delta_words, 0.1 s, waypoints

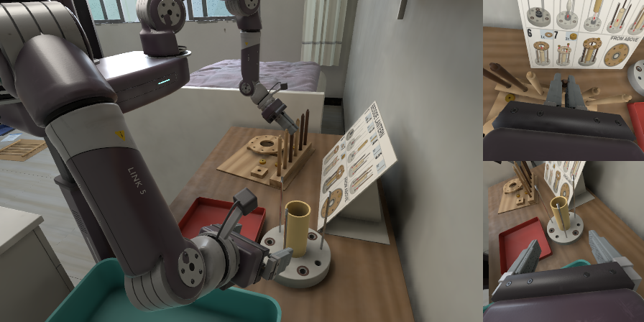R 15 372 334, 47 57 68, 82 1 -57, 94. L 171 423 913, 68 64 -35, -45 0 -89, 13. Base. Camera 598, -2 52 86, 100 4 0

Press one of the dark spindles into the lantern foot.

R right 0 cw 1 L near 1 tipaway 0 close 13 B500500500
